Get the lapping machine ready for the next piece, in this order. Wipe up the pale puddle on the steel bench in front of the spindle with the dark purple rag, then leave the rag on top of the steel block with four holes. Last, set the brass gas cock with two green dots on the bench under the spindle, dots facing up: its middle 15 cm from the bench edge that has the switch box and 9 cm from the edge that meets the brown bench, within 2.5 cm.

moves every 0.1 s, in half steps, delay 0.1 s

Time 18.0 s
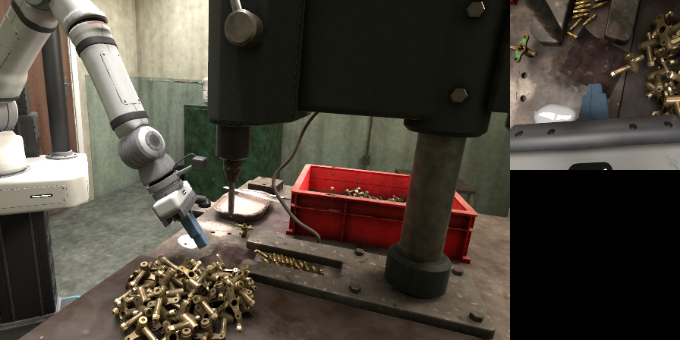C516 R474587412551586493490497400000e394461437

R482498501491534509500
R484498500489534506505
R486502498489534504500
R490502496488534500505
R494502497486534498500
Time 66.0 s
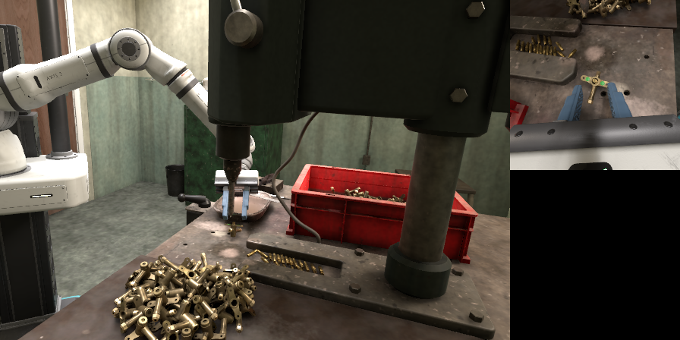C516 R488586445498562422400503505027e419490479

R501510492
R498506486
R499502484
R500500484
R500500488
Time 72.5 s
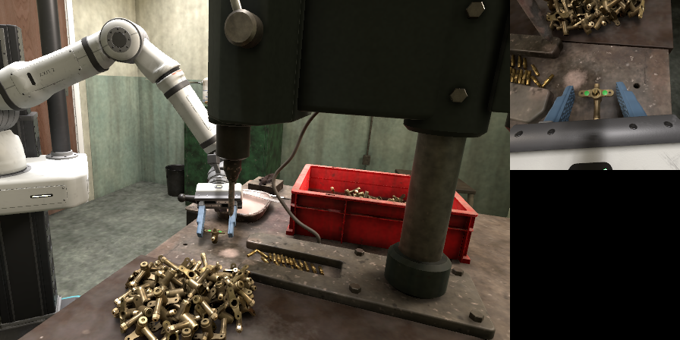C516 R478590428501560420400506504060e417484471

R498500500500500500495
hold
R498500502
hold
R500500500500500500480
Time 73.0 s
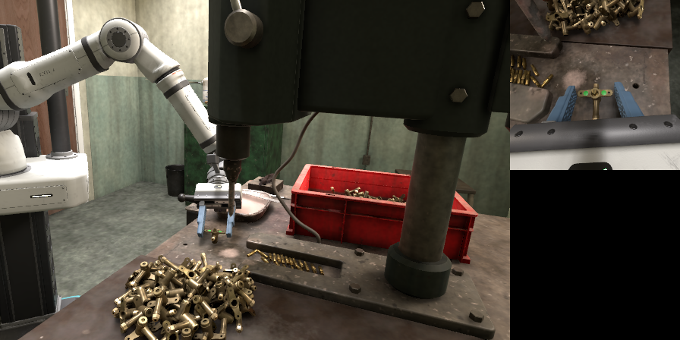C516 R478590428501560420400506504055e417484471

hold
hold
hold
R501494496
R505484491
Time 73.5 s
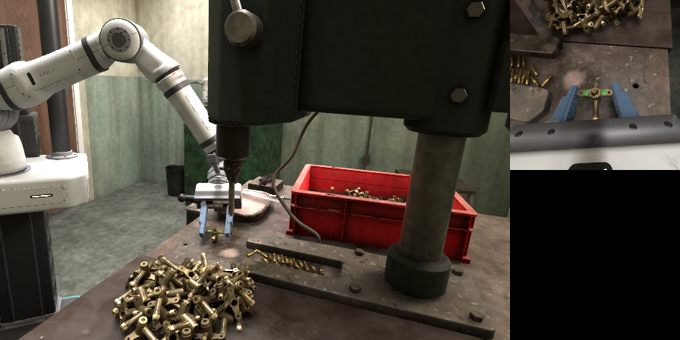C516 R478589428501560420400506504047e417484471

R508482489
hold
hold
hold
R510500485
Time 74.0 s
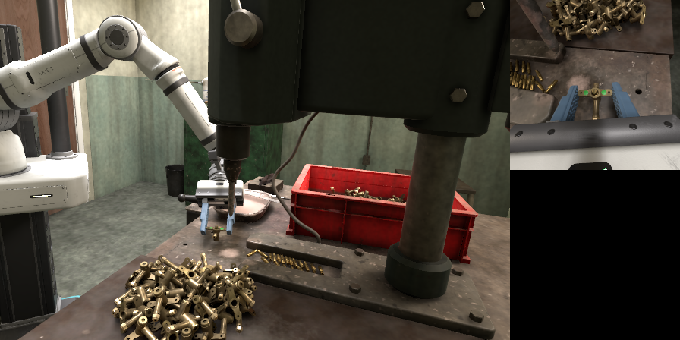C516 R479587426501560420400506504047e416483470

R523500467
R529502456
R529504456
R521510467
R513512480
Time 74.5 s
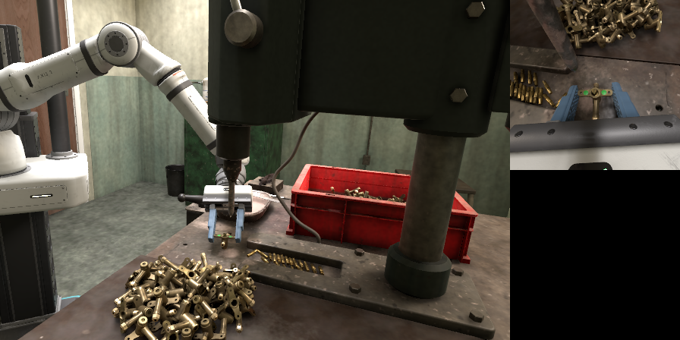C516 R486588417500560420400506504047e419488464

R505510493
R502502498
hold
hold
R500500500
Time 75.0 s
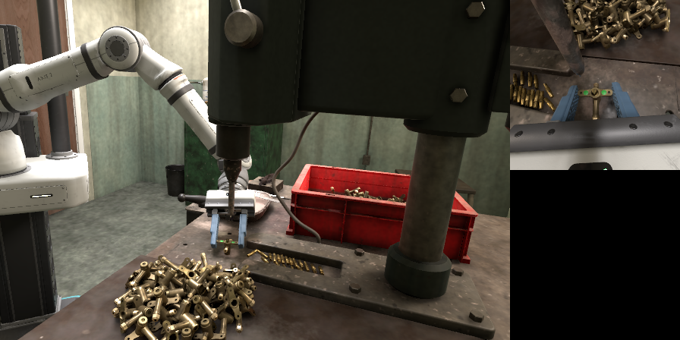C516 R486590416501560420400506504047e419489464

R500500500500500500513
hold
hold
hold
hold
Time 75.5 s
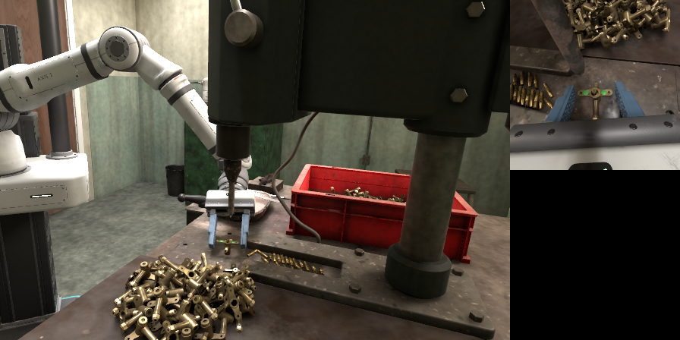C516 R487590416501560420400506504060e419489464

hold
R500498502
R500486514
R497470530
R490460541504496501503
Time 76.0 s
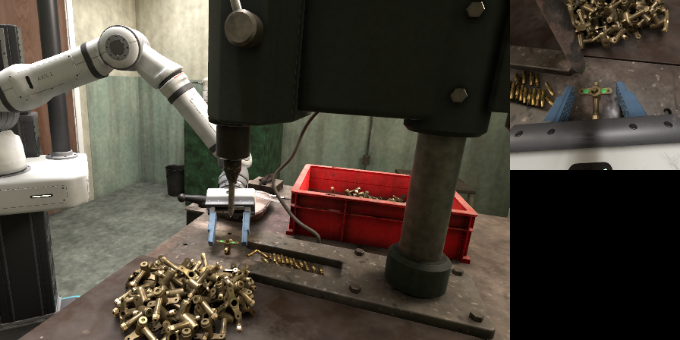C516 R486587419501560420400506504060e418487465

R479460543510492502510
R465458545518486503500
R450458549526480504510
R444458548528478504500
R447462544528478502500
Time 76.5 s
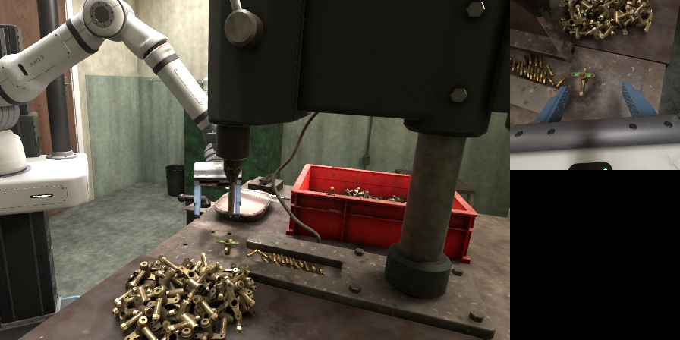C516 R476576431510573432401504490077e405466468

R460472536522482503500
R470478526516488502500
R484490514
R495496503502498500503
hold
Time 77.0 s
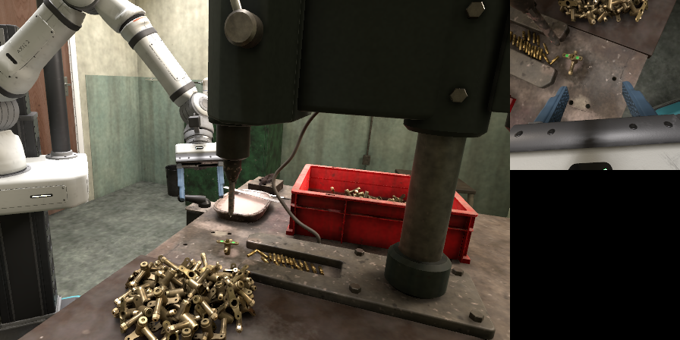C516 R469571437515581443402505481077e396456468

hold
hold
hold
hold
hold
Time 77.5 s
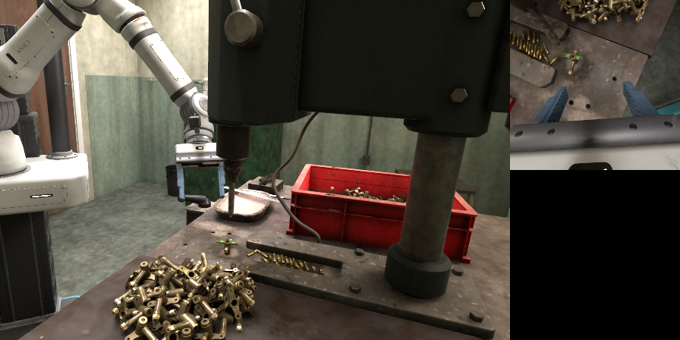C516 R470571437515581443402504480080e396457468

hold
hold
hold
hold
hold
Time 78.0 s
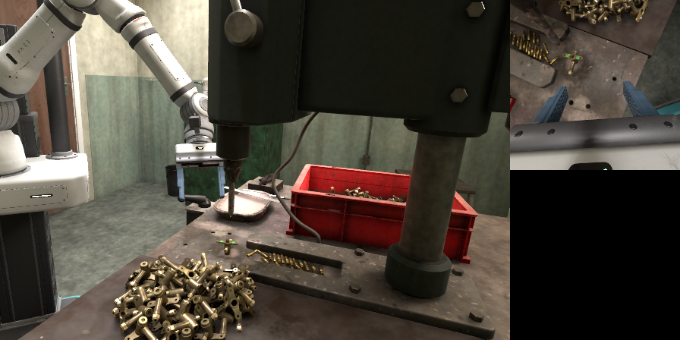C516 R470571437515581443402504481080e396457468

hold
hold
hold
hold
hold
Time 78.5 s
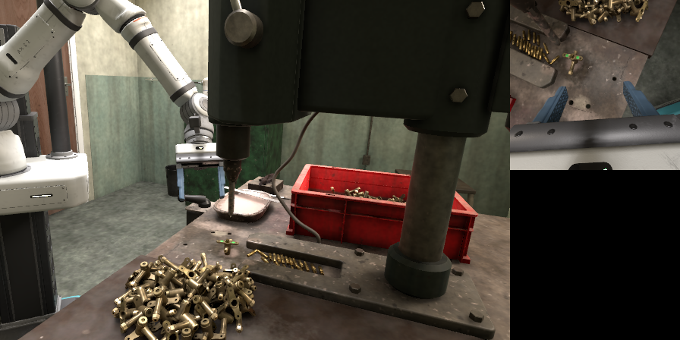C516 R470571437515581443402504481080e396457468

done
